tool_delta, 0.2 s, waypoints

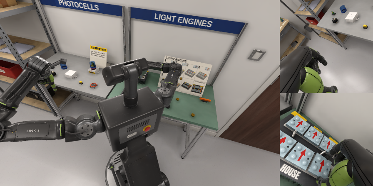R 47 801 1066, -2 100 0, 25 0 97, 29, tips 15 17 124, 15 77 125, 6 45 63, -10 43 56, -22 42 51. L -480 537 574, 1 100 0, 73 -1 -69, 36, tips 15 -12 124, 15 -82 125, 6 -43 74, -10 -40 66, -22 -39 59. Base. Camera 870, 4 70 71, 100 -5 0

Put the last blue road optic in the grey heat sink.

R500500505500500500485t501511499i501489499m500500501r500499500l501500500 L500500500500500500501i500500500m500500500r500500500l500500500 B500500500
